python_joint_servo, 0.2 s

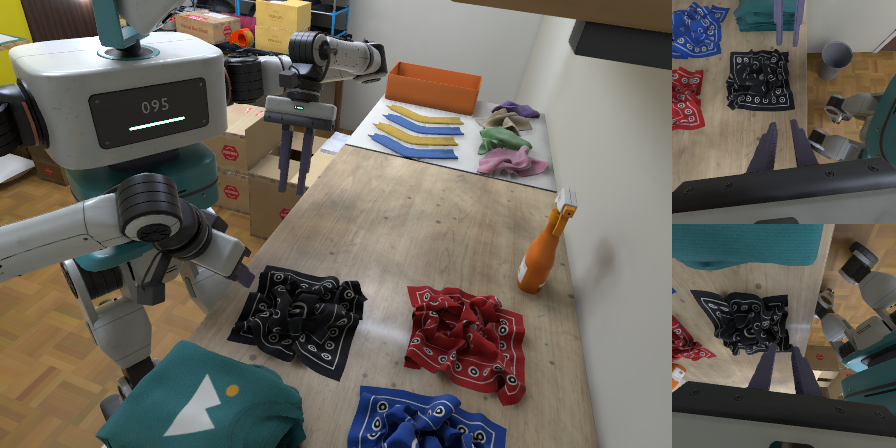R joints 78 33 -68 98 -73 84 -46, 416 -13 970, -21 52 -83, -93 -36 1, 28. L joints 100 73 -70 144 107 -83 21, 313 178 1021, 24 -31 -92, -79 -61 0, 24. Torso joints 326. Base. Camera 887 -285 1466, -56 59 -58, 68 73 9
right.servo_j([1.362, 0.570, -1.187, 1.711, -1.273, 1.458, -0.810])
right.gripper.move(0.028)
left.servo_j([1.739, 1.272, -1.224, 2.506, 1.869, -1.443, 0.375])
left.gripper.move(0.024)
torso.move(0.326)
base.move(0.000, 0.000, 0.000)

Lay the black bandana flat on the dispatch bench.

right.servo_j([1.487, 0.496, -1.317, 1.682, -1.324, 1.508, -0.803])
left.servo_j([1.733, 1.276, -1.228, 2.511, 1.861, -1.437, 0.373])
torso.move(0.328)
